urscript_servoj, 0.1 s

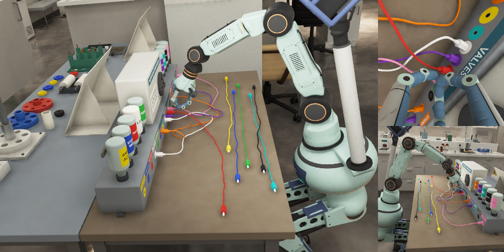R joints 24 4 103 21 34 -27, 537 -190 77, 46 -9 -88, 87 -15 47, 3, tips 0 -15 143, 1 -2 133, -10 2 133. Torso joints 12. Base. Camera 560 1313 767, -4 -88 -47, -99 9 -9
servoj([0.4272, 0.0762, 1.7996, 0.3635, 0.5856, -0.4736])
rq_move(250)
set_thumb([0.000, -0.015, 0.143])
set_index([0.001, -0.002, 0.133])
set_middle([-0.010, 0.002, 0.133])
set_torso([0.012])
set_base([0.000, 0.000, 0.0000])

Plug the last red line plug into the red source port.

servoj([0.4281, 0.0714, 1.8034, 0.3638, 0.5868, -0.4744])
rq_move(242)
set_thumb([0.000, -0.013, 0.141])
set_index([-0.010, -0.006, 0.127])
set_middle([-0.009, 0.006, 0.139])
